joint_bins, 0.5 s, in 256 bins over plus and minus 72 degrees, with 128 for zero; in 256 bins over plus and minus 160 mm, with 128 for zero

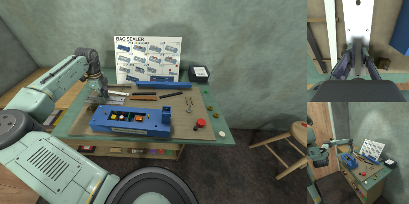R joints -69 99 89 84 -99 -92 82, 740 264 38, 0 0 -100, -99 11 0, 19. Torso joints 610. Base. Camera 236 -3 520, 69 -2 -73, -4 -100 0

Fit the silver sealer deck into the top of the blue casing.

120 139 115 144 115 119 117 24 128 128 128 128
